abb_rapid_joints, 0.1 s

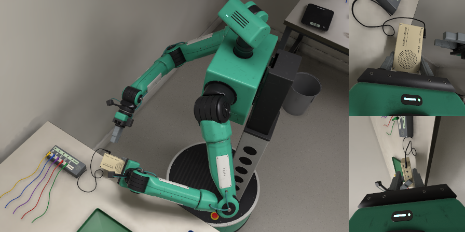R joints 54 -10 -78 82 -122 46 82, 438 376 939, -1 81 -58, 1 -58 -81, 33. L joints -32 25 43 124 -101 76 -3, 363 459 885, 62 -43 -65, 1 -83 56, 65. Torso joints 674. Camera -80 1177 2404, 18 -57 -80, -91 -41 8
T_ROB_R: MoveAbsJ [53.9,-10.3,-78.5,81.9,-122.2,46.0,82.1], vmax, fine, tool0;
T_ROB_R: g_MoveTo 32.9;
T_ROB_L: MoveAbsJ [-31.9,24.9,42.8,124.0,-101.5,75.9,-2.6], vmax, fine, tool0;
T_ROB_L: g_MoveTo 64.7;
Set_torso [673.9];

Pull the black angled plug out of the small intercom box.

T_ROB_R: MoveAbsJ [53.5,-10.6,-78.6,81.1,-122.4,45.4,81.8], vmax, fine, tool0;
T_ROB_L: MoveAbsJ [-31.7,24.6,42.7,124.0,-101.0,75.9,-2.6], vmax, fine, tool0;
T_ROB_L: g_MoveTo 54.7;
